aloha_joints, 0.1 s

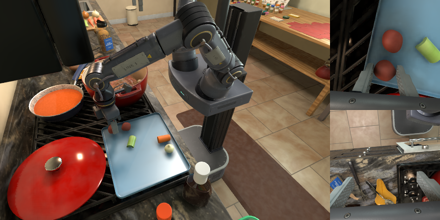R joints -4 -19 -6 98 -22 99 -6, 267 -345 302, 0 0 -100, 0 100 0, 110. L joints 3 43 9 77 -29 64 27, 568 220 42, 0 0 -100, -18 98 0, 39. Torso joints 587. Base. Camera 575 742 575, -29 -67 -68, -92 40 0
[0.060, 0.758, 0.155, 1.337, -0.512, 1.123, 0.472, 0.36, -0.062, -0.324, -0.104, 1.707, -0.386, 1.728, -0.104, 1.00, 0.587, 0.000, 0.000, 0.000]

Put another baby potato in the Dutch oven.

[0.021, 0.713, 0.175, 1.282, -0.493, 1.234, 0.478, 0.32, -0.062, -0.324, -0.105, 1.708, -0.386, 1.727, -0.104, 1.00, 0.588, 0.000, 0.000, 0.000]
